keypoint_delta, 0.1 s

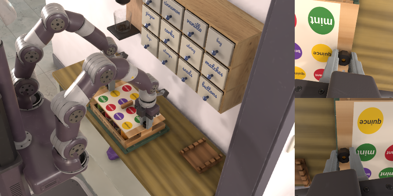R 48 1255 1141, 0 100 0, -72 0 69, 24. L -118 1256 1367, 0 100 0, -53 1 85, 24. Base. Camera 1357, 3 70 72, 100 -4 0

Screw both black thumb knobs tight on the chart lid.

R500501500508500491491500508 L500501500493500510506499490 B500500500
